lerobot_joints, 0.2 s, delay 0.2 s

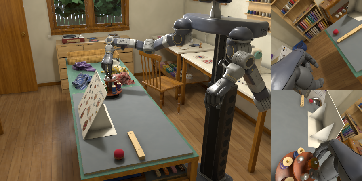R joints 77 72 -53 32 87 -94 -92, 401 -624 197, 0 0 -100, 73 68 0, 35, tips 15 22 124, 24 71 125, 6 71 125, -10 40 66, -21 39 60. L joints 70 52 -42 108 60 -102 -8, 442 357 316, 0 0 -100, -97 26 0, 19, tips 15 -23 124, 15 -70 125, 7 -43 74, -10 -40 66, -21 -39 60. Torso joints 725. Base. Camera 1309 999 841, -53 -75 -39, -81 58 -2
{"right_j1.pos": 77.0, "right_j2.pos": 71.6, "right_j3.pos": -53.1, "right_j4.pos": 32.4, "right_j5.pos": 86.7, "right_j6.pos": -94.5, "right_j7.pos": -92.5, "right_grip.pos": 36, "right_thumb_x.pos": 15.0, "right_thumb_y.pos": 21.7, "right_thumb_z.pos": 124.2, "right_index_x.pos": 24.2, "right_index_y.pos": 71.4, "right_index_z.pos": 125.2, "right_middle_x.pos": 6.1, "right_middle_y.pos": 71.4, "right_middle_z.pos": 125.0, "right_ring_x.pos": -10.1, "right_ring_y.pos": 39.9, "right_ring_z.pos": 66.2, "right_little_x.pos": -21.5, "right_little_y.pos": 38.9, "right_little_z.pos": 59.5, "left_j1.pos": 69.9, "left_j2.pos": 52.2, "left_j3.pos": -41.8, "left_j4.pos": 108.2, "left_j5.pos": 59.8, "left_j6.pos": -102.0, "left_j7.pos": -8.0, "left_grip.pos": 20, "left_thumb_x.pos": 14.9, "left_thumb_y.pos": -22.9, "left_thumb_z.pos": 124.1, "left_index_x.pos": 15.2, "left_index_y.pos": -70.4, "left_index_z.pos": 125.2, "left_middle_x.pos": 6.6, "left_middle_y.pos": -43.0, "left_middle_z.pos": 74.3, "left_ring_x.pos": -9.9, "left_ring_y.pos": -40.1, "left_ring_z.pos": 65.9, "left_little_x.pos": -21.0, "left_little_y.pos": -39.3, "left_little_z.pos": 59.5, "t1.pos": 725.4, "forward.pos": 0.0, "left.pos": 0.0, "turn_left.pos": 0.0}

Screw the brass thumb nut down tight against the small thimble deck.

{"right_j1.pos": 79.7, "right_j2.pos": 70.3, "right_j3.pos": -55.3, "right_j4.pos": 37.5, "right_j5.pos": 88.1, "right_j6.pos": -91.5, "right_j7.pos": -86.4, "right_grip.pos": 26, "right_thumb_x.pos": 15.0, "right_thumb_y.pos": 26.7, "right_thumb_z.pos": 124.2, "right_index_x.pos": 24.2, "right_index_y.pos": 65.8, "right_index_z.pos": 125.2, "right_middle_x.pos": 6.1, "right_middle_y.pos": 67.5, "right_middle_z.pos": 125.0, "right_ring_x.pos": -10.1, "right_ring_y.pos": 40.0, "right_ring_z.pos": 65.6, "right_little_x.pos": -20.9, "right_little_y.pos": 38.9, "right_little_z.pos": 58.6, "left_j1.pos": 69.9, "left_j2.pos": 52.2, "left_j3.pos": -41.8, "left_j4.pos": 108.2, "left_j5.pos": 59.7, "left_j6.pos": -102.0, "left_j7.pos": -8.0, "left_grip.pos": 20, "left_thumb_x.pos": 15.1, "left_thumb_y.pos": -22.9, "left_thumb_z.pos": 123.8, "left_index_x.pos": 15.1, "left_index_y.pos": -70.8, "left_index_z.pos": 125.1, "left_middle_x.pos": 6.5, "left_middle_y.pos": -43.1, "left_middle_z.pos": 74.6, "left_ring_x.pos": -10.0, "left_ring_y.pos": -40.0, "left_ring_z.pos": 65.9, "left_little_x.pos": -21.3, "left_little_y.pos": -39.3, "left_little_z.pos": 59.3, "t1.pos": 725.5, "forward.pos": -0.1, "left.pos": 0.0, "turn_left.pos": 0.0}
